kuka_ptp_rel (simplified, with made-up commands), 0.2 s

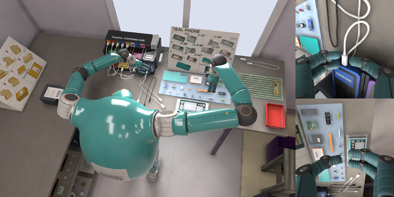R joints 48 99 -40 113 -79 86 29, 359 -428 193, -1 0 -100, -100 -1 1, 11, tips 0 -15 129, 12 14 131, -12 13 130. L joints 61 33 -55 78 -94 63 130, 499 -4 27, 0 -58 -82, 7 81 -58, 16, tips 0 17 129, 12 -16 130, -12 -17 131. Torso joints 485. Base. Camera -354 -322 1348, 44 18 -88, 21 -97 -9

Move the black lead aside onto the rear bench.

R: PTP_REL {A1 0.51, A2 -1.13, A3 0.06, A4 1.22, A5 -0.70, A6 0.52, A7 0.38}
L: PTP_REL {A1 2.91, A2 0.28, A3 -1.89, A4 1.69, A5 -2.18, A6 2.99, A7 4.78}
L: GRIP(16.0)
